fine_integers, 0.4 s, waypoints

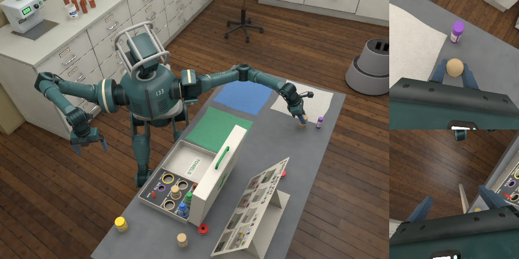R 406 -255 229, 0 0 -100, 0 100 0, 110. L 212 790 60, 18 46 -87, 93 -36 0, 36. Base. Camera 1366 211 1343, -67 0 -74, 8 99 -8
40573,-25481,22851,-2,31416,5,11000,21208,78970,6019,-22943,-15768,-6154,3573,0,0,0

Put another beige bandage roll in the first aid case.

40573,-25482,22851,-3,31415,6,11000,21134,78401,8428,-22944,-15767,-6151,3092,-5,0,-1
